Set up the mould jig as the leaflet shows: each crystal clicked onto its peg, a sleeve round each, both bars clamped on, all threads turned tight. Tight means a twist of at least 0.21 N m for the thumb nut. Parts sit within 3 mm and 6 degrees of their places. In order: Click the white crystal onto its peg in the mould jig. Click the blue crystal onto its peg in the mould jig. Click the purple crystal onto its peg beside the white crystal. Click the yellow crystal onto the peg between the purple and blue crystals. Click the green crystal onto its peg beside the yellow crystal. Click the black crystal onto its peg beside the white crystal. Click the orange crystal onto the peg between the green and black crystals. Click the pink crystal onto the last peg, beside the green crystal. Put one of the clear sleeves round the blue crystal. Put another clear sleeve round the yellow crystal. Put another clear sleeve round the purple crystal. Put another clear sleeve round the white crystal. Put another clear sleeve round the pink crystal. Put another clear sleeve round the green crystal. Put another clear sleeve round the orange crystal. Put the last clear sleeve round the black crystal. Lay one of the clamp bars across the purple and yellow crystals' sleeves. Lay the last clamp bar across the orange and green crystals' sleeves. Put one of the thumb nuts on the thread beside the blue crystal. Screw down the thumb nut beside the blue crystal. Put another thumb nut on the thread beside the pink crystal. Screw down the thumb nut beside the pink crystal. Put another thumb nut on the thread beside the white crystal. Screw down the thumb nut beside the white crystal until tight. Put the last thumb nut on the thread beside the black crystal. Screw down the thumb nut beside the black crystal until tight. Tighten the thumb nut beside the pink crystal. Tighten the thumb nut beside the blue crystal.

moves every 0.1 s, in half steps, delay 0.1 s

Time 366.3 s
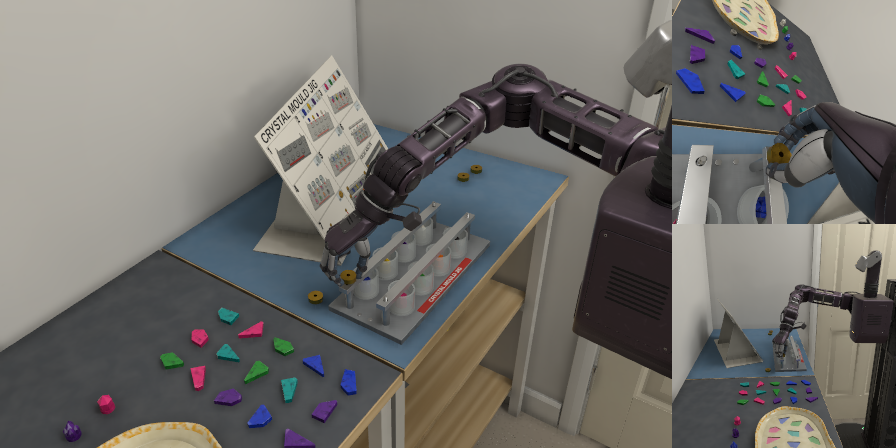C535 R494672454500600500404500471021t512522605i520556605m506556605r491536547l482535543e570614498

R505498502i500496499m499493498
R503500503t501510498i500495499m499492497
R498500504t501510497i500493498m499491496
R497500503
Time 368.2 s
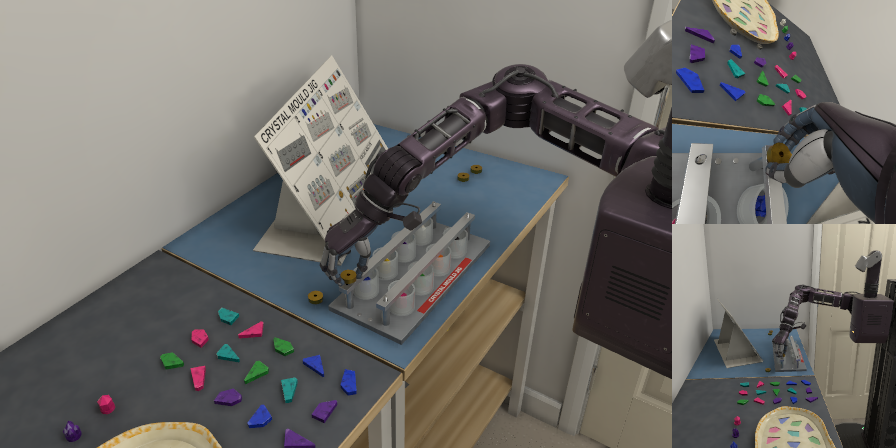C535 R494672454500600500404500471021t513522604i520556605m505556605r491536547l482535543e570614498

R501502498
R501504498
R501504498
Rt500506499i500497500m500496499
Rt500502500i500499500m500498500
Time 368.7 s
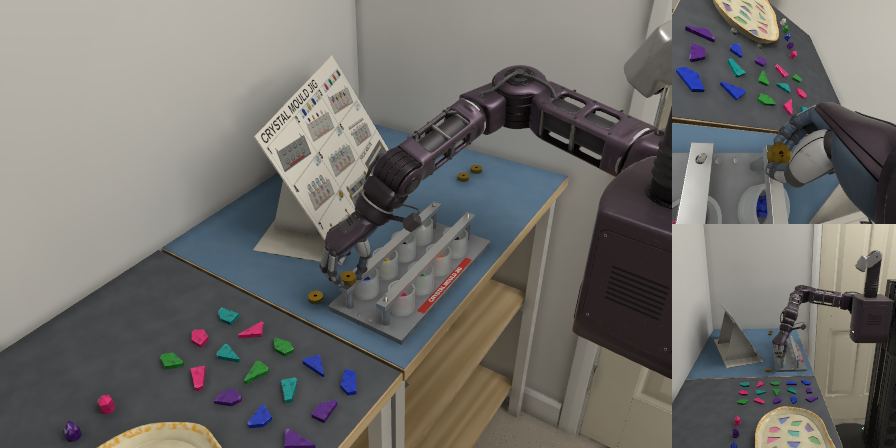C535 R494673454500600500404500471021t513523604i520556605m505556605r491536547l482535543e570615498

Rt500499500i500501500m500501500
Rt500497500i500503500m500503500
Rt500495500i500505500m500505500
Rt500493500i500507500m500507500r500500501l500500501
Rt500495500i499505500m500504500r500498505l500498505
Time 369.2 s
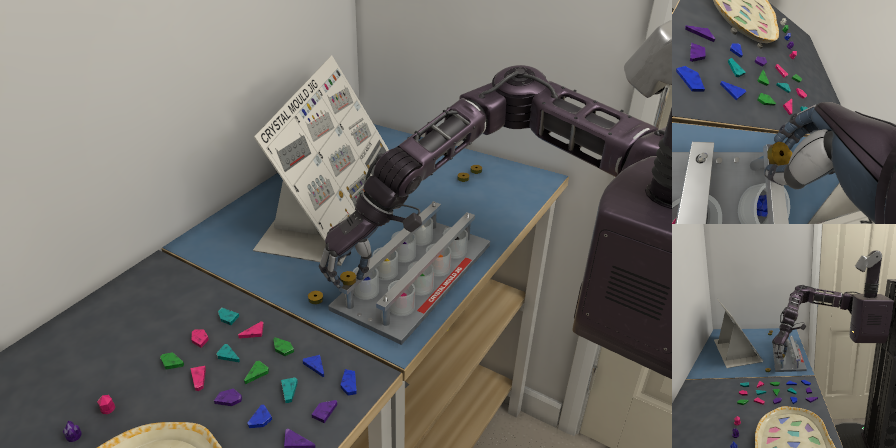C535 R494673454500600500404500471029t513519605i521560605m505560605r491536547l482535543e570615498

Rr500499504
Rl500499502
Rr500500502l501500501
Rl501500501
hold
R501500498r500500502l500500501
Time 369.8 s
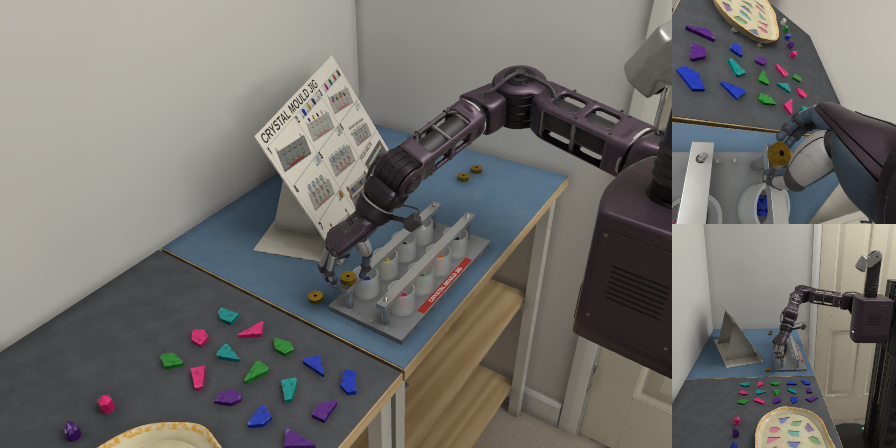C535 R494673454500600500404500471036t513515605i520564605m505564605r491534553l482533548e570615498

Rl500500502
hold
Rr500500501
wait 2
R494496517502500501500r500500501
R485496533
R475498522
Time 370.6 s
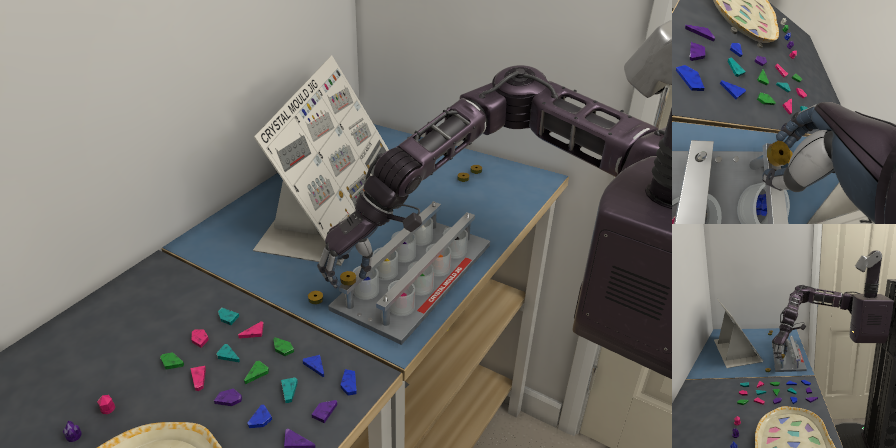C535 R493673455500600500404500471036t513515605i520564605m505564605r491534555l482533550e571615498

R469498495e480496482
R486498452e477488479
R515498428e483486484
R549498445e512486508
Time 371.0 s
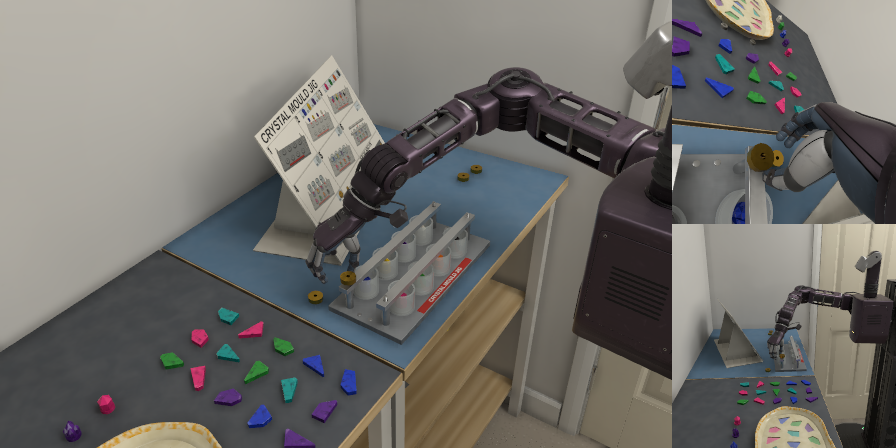C535 R489673456500600501404500471038t510513604i520564605m505564605r491534556l482533550e568614496

R561498490t508508500e538488528
R534500546t503504500e544496533
R494500572t500501500e528506521
R456504553m499494499e493512497
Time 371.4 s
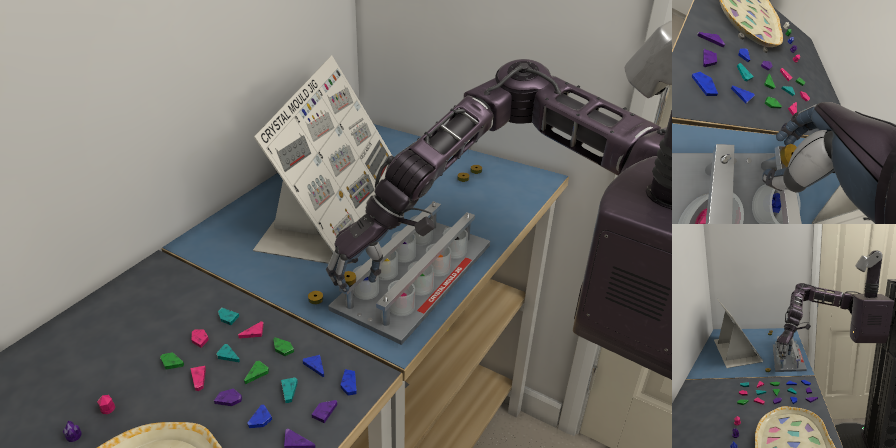C535 R498672452499600500404499470039t513515604i520564605m506569606r491534556l482533550e572612499

R442502507500502500500i499494500e465512475
R468500450e457496465
R507498422i500499500e474484475
R545498448e507486503
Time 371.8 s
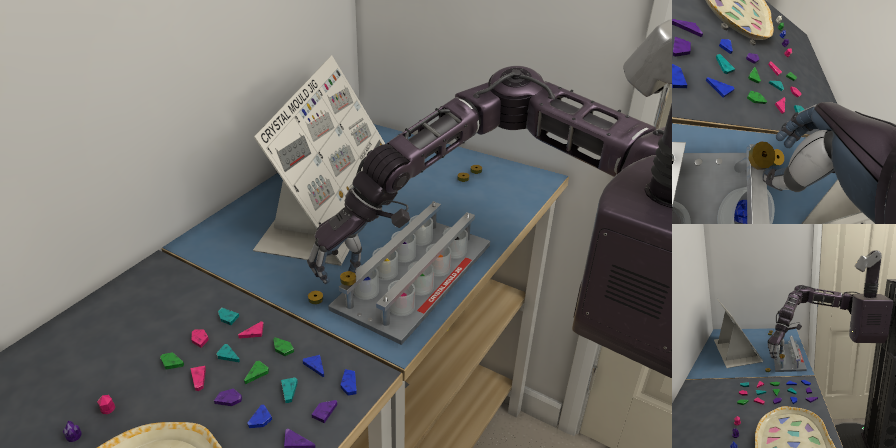C535 R489673455500600500404500471037t510514604i520563605m505563605r491534556l482533550e568614496

R559498491t509507500e536492527
R534500546t503503500
R494500572t501501500
R456502553
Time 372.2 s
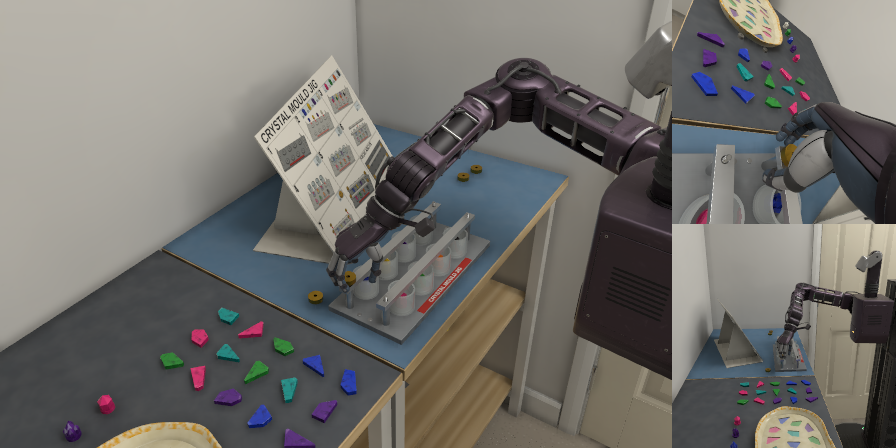C535 R498672452499600500404499471039t513515604i520563605m506569606r491534556l482533550e572612499

R441502509m499494499
R467500452m500499500
R506500424e476482476
R545498448t502501500
